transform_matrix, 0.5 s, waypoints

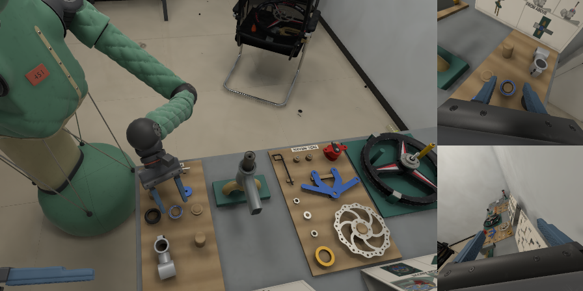R 699 -599 448, 91 33 -23, 30 -94 -16, 110. L 654 -279 55, 51 -52 -68, -71 -70 0, 56. Base. Camera 816 -568 772, -10 58 -81, 97 23 5
right matrix: 0.272 0.304 0.913 0.699 -0.075 -0.939 0.335 -0.599 0.959 -0.159 -0.233 0.448; gripper: 0.110
left matrix: 0.481 -0.710 0.514 0.654 -0.481 -0.704 -0.523 -0.279 0.733 0.004 -0.681 0.055; gripper: 0.056
base: 0.000 0.000 0.000

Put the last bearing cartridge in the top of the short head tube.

right matrix: 0.273 0.303 0.913 0.699 -0.075 -0.940 0.334 -0.599 0.959 -0.160 -0.233 0.448
left matrix: 0.480 -0.715 0.508 0.660 -0.489 -0.699 -0.522 -0.285 0.728 0.001 -0.685 0.024
